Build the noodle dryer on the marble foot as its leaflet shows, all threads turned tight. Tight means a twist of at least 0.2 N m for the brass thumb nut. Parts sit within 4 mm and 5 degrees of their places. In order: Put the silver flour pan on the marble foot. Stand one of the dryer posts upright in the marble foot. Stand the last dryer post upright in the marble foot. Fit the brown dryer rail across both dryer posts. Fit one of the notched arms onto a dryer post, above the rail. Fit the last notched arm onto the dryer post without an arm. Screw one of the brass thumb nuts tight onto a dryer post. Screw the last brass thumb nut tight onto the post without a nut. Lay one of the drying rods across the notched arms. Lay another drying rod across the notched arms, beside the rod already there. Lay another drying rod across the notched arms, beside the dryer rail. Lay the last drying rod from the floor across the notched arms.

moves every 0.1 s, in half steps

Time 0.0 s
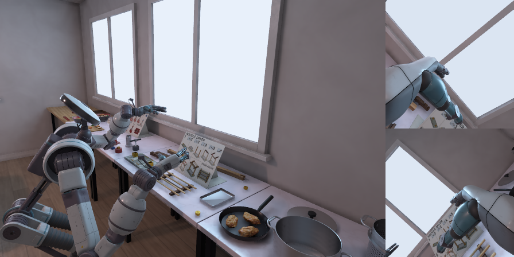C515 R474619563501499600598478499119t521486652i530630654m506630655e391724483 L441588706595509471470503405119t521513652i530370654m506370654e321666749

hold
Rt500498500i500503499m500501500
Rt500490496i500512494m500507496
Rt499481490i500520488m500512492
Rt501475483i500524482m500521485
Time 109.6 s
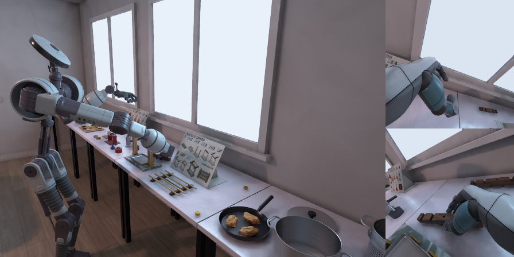C515 R439688724439565545559500580023t522538653i530582654m506582654e391591614 L366591822570557457447500415028t525475633i525408635m509445593e223621783

R500494500t502525491m500491497
R500488500t502525491i499481494m501489497
R500474498
R500462498500502500500
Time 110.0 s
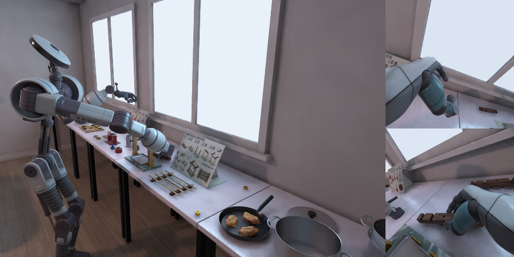C515 R438685724439565545559500580022t522539652i529581654m506581654e392589612 L366591822570557457447500415028t525475633i525408635m509445593e223621783

R506444495498508502500t503526491
R506432495498512502500
R511420491496522502500e525408447
R513414487496530502500e523394445
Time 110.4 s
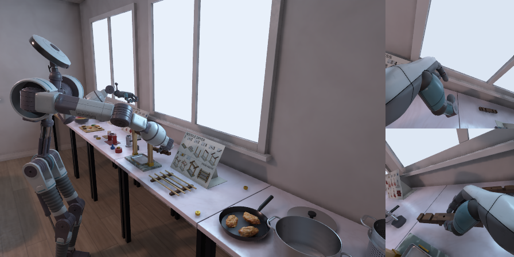C515 R440672724443565550567502575022t522539652i529581654m506581654e397574604 L366591822570557457447500415028t525475633i525408635m509445593e223621783

R514408478496534502500
R513404474494536503500
R511398471494536503500
R511392467496536500500
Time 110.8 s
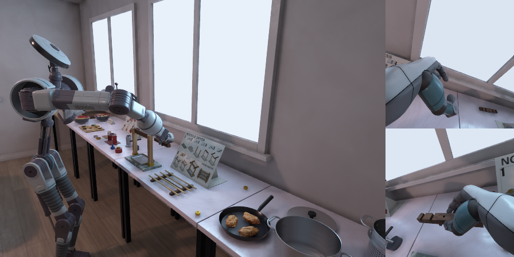C515 R444653719456566561583505555022t522539652i529581654m506581654e399553590 L366591822570557457447500415028t525475633i525408635m509445593e223621783

R506394461496536500500
R502396458496538500500e487438411
R497396454496538500500e484462405
R491404451496538500500e482480405
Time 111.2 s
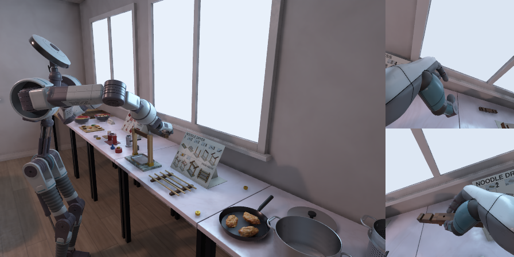C515 R445632711474568569595506530022t522539652i529581654m506581654e396541571 L366591822570557457447500415028t525475633i525408635m509445593e223621783

R487408449498538498500e481484415
R483412451498538498500e481482430
R477424452498538498500e482482444
R473434453498538498500e483482455
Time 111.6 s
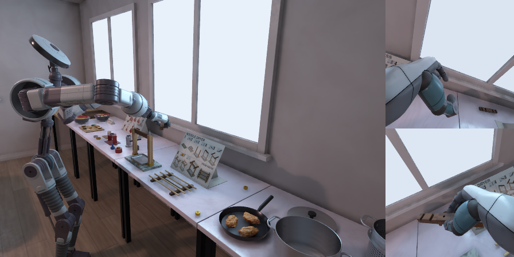C515 R443614701495570572600505502022t522539652i529581654m506581654e392538556 L366591822570557457447500415028t525475633i525408635m509445593e223621783

R467444453500538498500e487482467
R465452453500538496500
R461468456500538496500
R458476460500538496500e498486504
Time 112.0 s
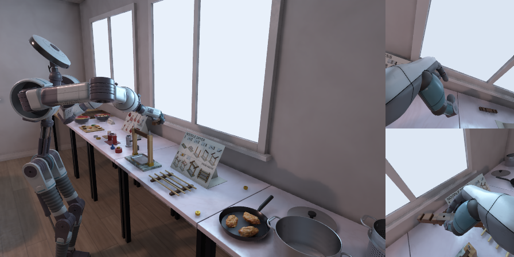C515 R436603690516569570597502475022t522539652i529581654m506581654e390535549 L366591822570557457447500415028t525475633i525408635m509445593e223621783

R456488464500538496500e502474522
R455496468500538496500e506478536
R455508472502540496500t501526491m500490496e513496545
R455516476502540496500
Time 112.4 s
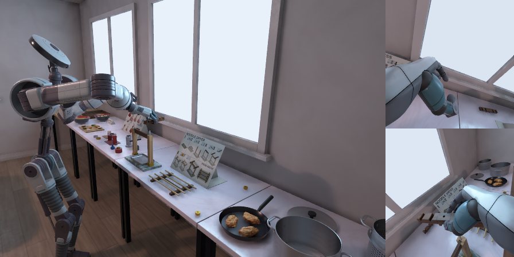C515 R428601682537568563587500450022t522538652i529581654m506581654e391531554 L366591822570557457447500415028t525475633i525408635m509445593e223621783

R460524482502538498500
R465526488504538496500
R471530493504534496500
R476536498502528498500e517516571
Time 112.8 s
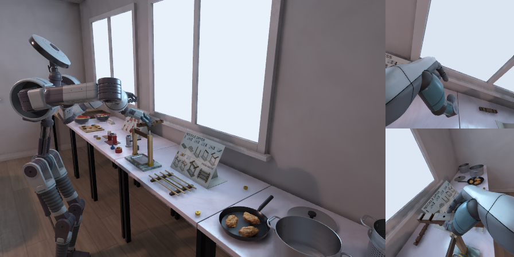C515 R421606678554565553571499429022t522538652i529580654m506581654e395537565 L366591822570557457447500415028t525475633i525408635m509445593e223621783

R486534501502518498500e510496559
R492530503500512498500e505490546
R498522502e501488532
R498514502e500480522
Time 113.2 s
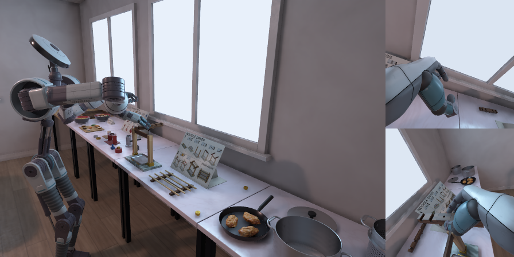C515 R419611678560564548564499423022t522538652i529580654m506581654e396536574 L366591822570557457447500415028t525475633i525408635m509445593e223620783

R500510500e500478516
R500502502e497474514
Re497482508
hold
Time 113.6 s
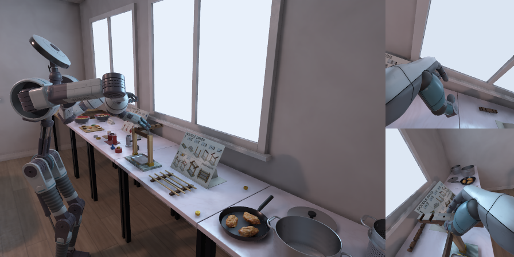C515 R419612678559564548564499423022t522538652i529580654m506581654e396531577 L366591822570557457447500415028t525475633i525408635m509445593e223621783

hold
hold
hold
hold
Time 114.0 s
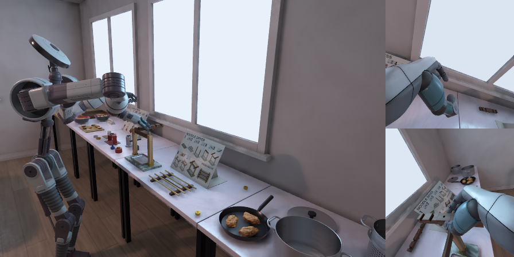C515 R419613678559565548564499423022t522538652i529580654m506581654e396531577 L366591822570557457447500415028t525475633i525408635m509445593e223621783

R500502500500502498500
R500506502500504496500
R500512504500504496500
R502512504
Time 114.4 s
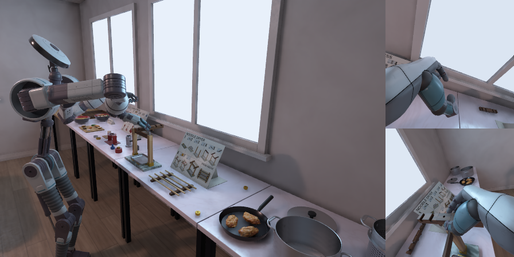C515 R419614678562563547562497422022t522538652i529580654m506581654e396533579 L366591822570557457447500415028t525475633i525408635m509445593e223621783

R502512502498502498500
R500510500
R498512500
R500514498
